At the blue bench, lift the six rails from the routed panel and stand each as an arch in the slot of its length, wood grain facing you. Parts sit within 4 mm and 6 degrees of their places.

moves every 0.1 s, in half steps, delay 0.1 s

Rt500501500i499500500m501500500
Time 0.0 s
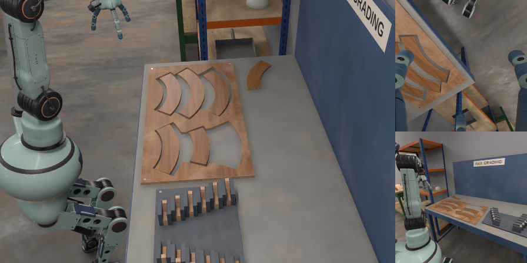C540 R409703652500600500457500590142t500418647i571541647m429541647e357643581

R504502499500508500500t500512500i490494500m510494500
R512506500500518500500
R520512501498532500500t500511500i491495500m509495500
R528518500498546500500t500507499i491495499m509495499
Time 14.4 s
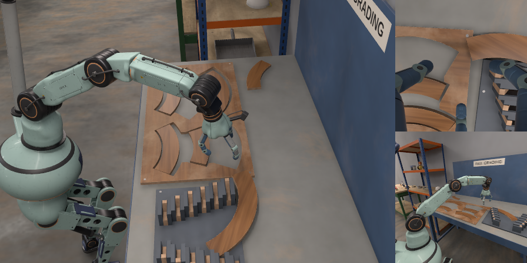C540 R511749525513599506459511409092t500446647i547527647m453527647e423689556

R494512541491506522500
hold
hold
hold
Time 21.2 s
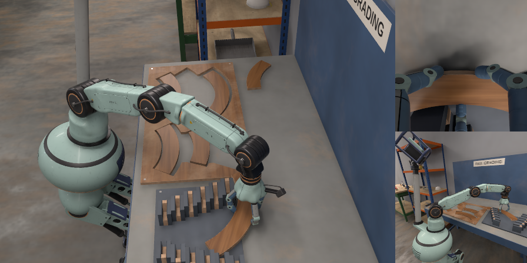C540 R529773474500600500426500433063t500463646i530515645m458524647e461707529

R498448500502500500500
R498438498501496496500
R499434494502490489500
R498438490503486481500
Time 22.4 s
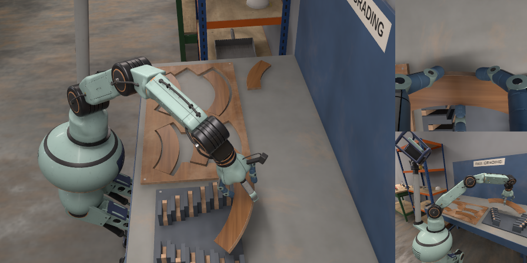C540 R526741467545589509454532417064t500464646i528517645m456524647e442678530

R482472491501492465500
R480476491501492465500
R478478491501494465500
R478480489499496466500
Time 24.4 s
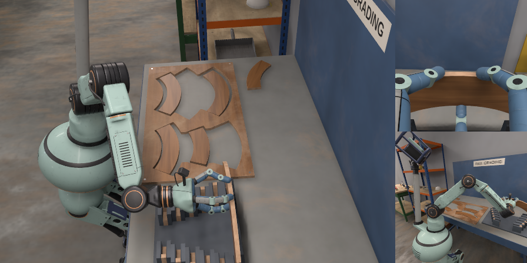C540 R512734457600500504503547412064t500464645i528517646m456525646e429678520

Rt499505499m523488495
R500500500
R502508500
R504518501
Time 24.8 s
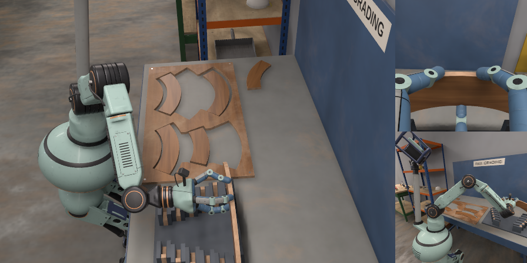C540 R512735457600501504503547412064t500464645i529517646m457526646e429679520

R507522503498502502500t499505499m522488495
R504520501t499505499
R502512502t499505499
Rt499505499
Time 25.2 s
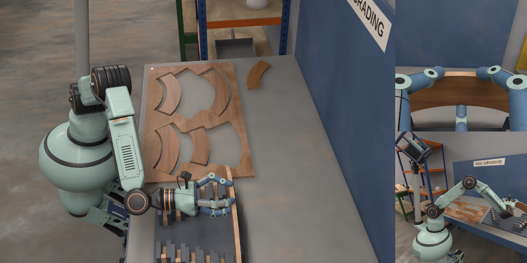C540 R513739457600502503502547412064t500464646i529517646m457526646e431680519

Rt499505499
Rt499505499
Rt499505499
R500500498t499505499
R499504496502498500500t499505499
R500508498
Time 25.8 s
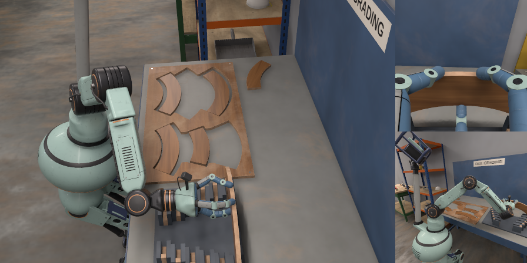C540 R513740457600502503502547412064t500464646i529517646m457526646e431681518

R500508500
R500508500t499505498
R500510500t499505498
R500512500t499505499
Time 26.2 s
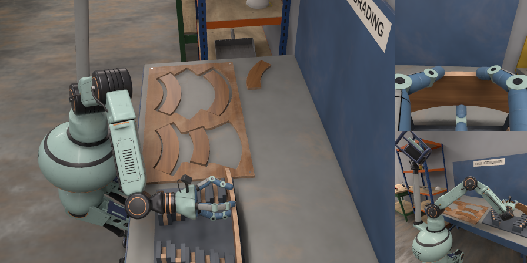C540 R513742457600502504502548412064t500464645i529517646m457526646e431682517

R500512500t499505499
R500510500t499505499
R500510500t499505499
R500510500t499505499
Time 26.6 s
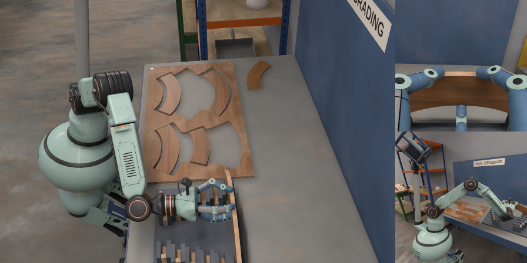C540 R513744457600501504502548412064t500464645i529517646m457526646e431684516

R500510500t499505499
R500510500t499505499
R500510500t499505499
R500510500t499505499
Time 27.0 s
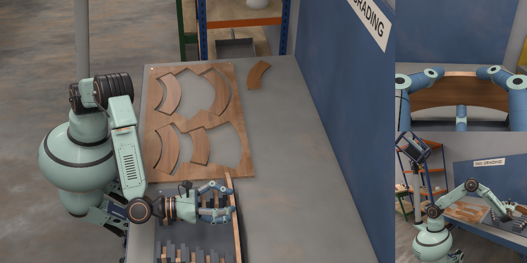C540 R513747457600502504502548412064t500464646i529517646m457526646e432685516

R500510500t499505499
R500510500t499505499
R500508500t499505499
R500500500t499506498
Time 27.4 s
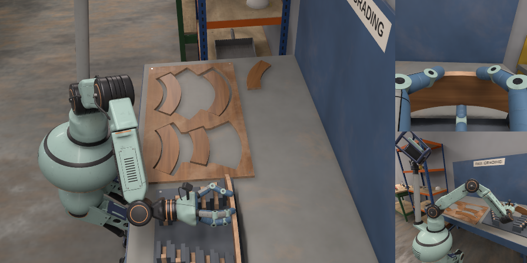C540 R513748457600501504503548412064t500463646i529517646m458525646e432686515

Rt499506498
Rt499506498
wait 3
R498500500t499505499i493499498m519490496
R494500501t500502499i496501499m508496499
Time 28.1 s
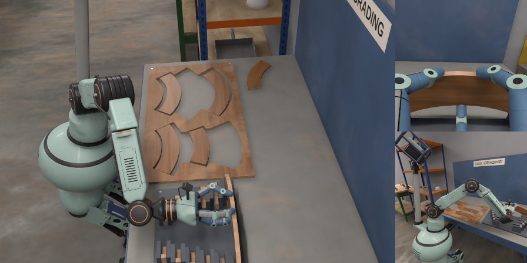C540 R513748457600501504502548412064t500464645i529516646m457525646e432686515

R478498499t500499500i501500500m499500500
R462492500500500502500t500497500i502502500m498501500
R452466506501500504500t500495500i504503500m497502500
R454444519502496510500t500485501i516510501m489506500
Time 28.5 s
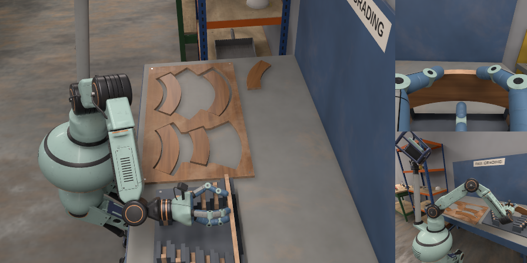C540 R505745457600503503502548412068t500461645i531518646m456526646e428682516

R477452558507490529500t500486501i515509501m493504500
R501472595511486547500t500489501m498501500
R516486613510486553500i506503500m504498500
R520494614508486553500t500498500
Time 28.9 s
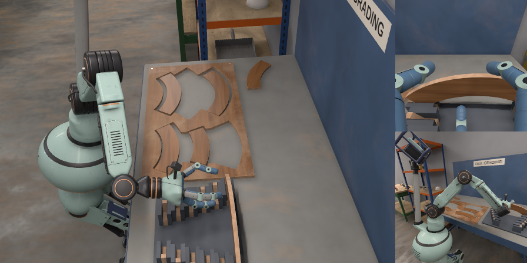C540 R503738472596526511495553415092t500448647i545526647m450529646e425664534

R520500612508488551500
R520502612508490549500m501499500
R520504616506490548500
R520508614503492544500
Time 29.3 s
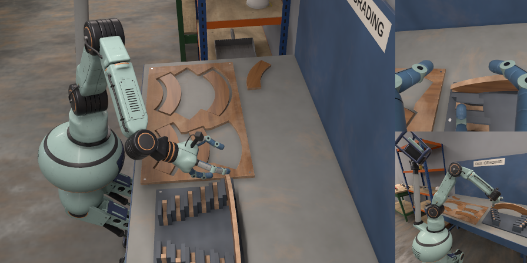C540 R507740501576562521480553417092t500446646i547527647m453527646e425654553

R518510613500492540500
R518508613500494538500
R516510615500496538500
R514512613498496537500
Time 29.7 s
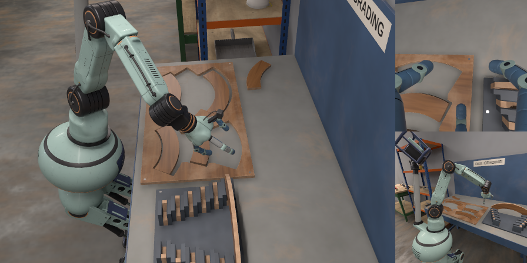C540 R510742523556579524471546416092t500446646i547527647m453527646e423650567

R512514616497496533500
R512514614497498531500
R510516614494498529500
R510516614494498527500
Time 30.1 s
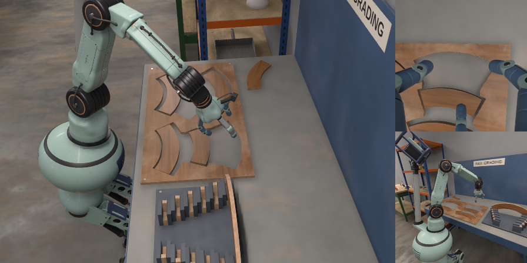C540 R512745549534591521462534414092t500446646i547527647m453527646e423649575

R508516614494500527500
R508516614492502526500
R506518614489502522500
R504518615487502520500
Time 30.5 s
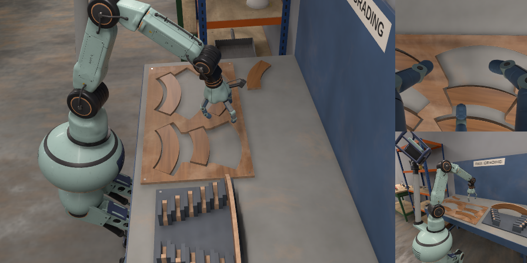C540 R513749574516598514457520412092t500446646i547527647m453527646e426650580

R501518611487502520500
R503518607486504516500
R502516589488504512500
R498510565491502507500
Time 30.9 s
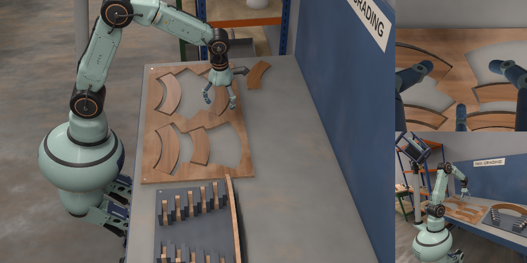C540 R513753598503600503453504412092t500446646i547527647m453527646e434654587

R497506533497502505500
R500502510
hold
hold
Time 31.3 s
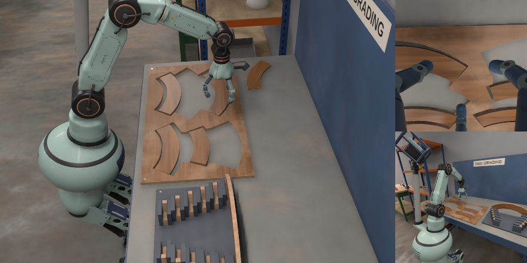C540 R513754604500600500453500412092t500446646i547527647m453527646e435655588

hold
B500503500
B500509500
B500516500
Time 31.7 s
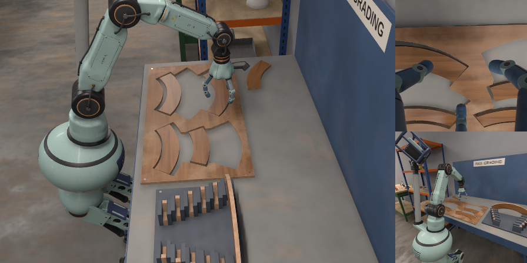C540 R513754605500600500452500412092t500446646i547527647m453527646e435654590

B500522500
B500527499
R500500500 B500530499
B500532500
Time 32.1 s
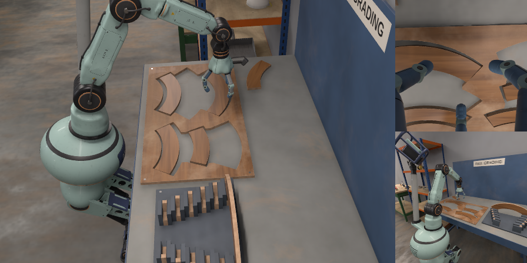C540 R513754617500600500452500412092t500446646i547527647m453527646e435654601

B500534500
B501534499
B501532499
B500529500
